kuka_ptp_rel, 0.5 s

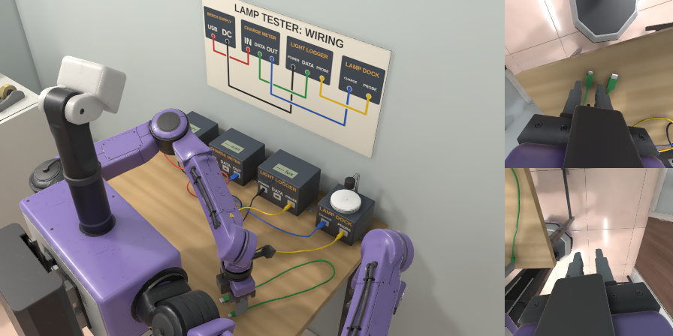R joints 155 90 38 116 -38 -129 55, 404 -421 156, 0 0 -100, 29 -96 0, 26. L joints 103 -10 77 100 -53 -87 -65, 274 -146 41, -1 1 -100, 30 95 1, 27. Torso joints 720. Base. Camera -199 -721 1104, 51 56 -65, 74 -67 0

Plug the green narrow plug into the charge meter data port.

R: PTP_REL {A1 0.00, A2 -0.06, A3 -0.01, A4 0.00, A5 0.01, A6 0.04, A7 0.01}
L: PTP_REL {A1 -2.51, A2 -0.37, A3 -1.69, A4 -0.52, A5 -3.25, A6 1.24, A7 -0.17}
